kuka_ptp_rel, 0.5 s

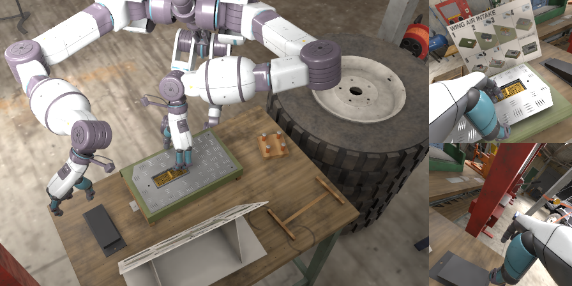R joints 125 32 -86 87 53 -100 94, 895 -161 148, 2 -2 -100, 72 -69 2, 49, tips 22 11 153, 22 105 155, 9 54 93. L joints 142 40 -107 128 71 -87 136, 632 70 100, 2 -27 -96, -72 -67 18, 64, tips 21 -16 153, 33 -101 155, 10 -99 154. Torso joints 349. Base. Camera 1430 373 1255, -60 -12 -79, -19 98 0

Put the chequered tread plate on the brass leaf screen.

R: PTP_REL {A1 -0.19, A2 0.05, A3 -0.06, A4 -0.06, A5 -0.04, A6 0.18, A7 0.00}
R: GRIP(49.2)
L: PTP_REL {A1 0.44, A2 -1.45, A3 -0.56, A4 -1.66, A5 2.45, A6 -0.69, A7 -2.00}
L: GRIP(68.8)
L: SET_middle({middle_x 0.0, middle_y -1.8, middle_z -0.2})
SET_torso({t1 1.6})
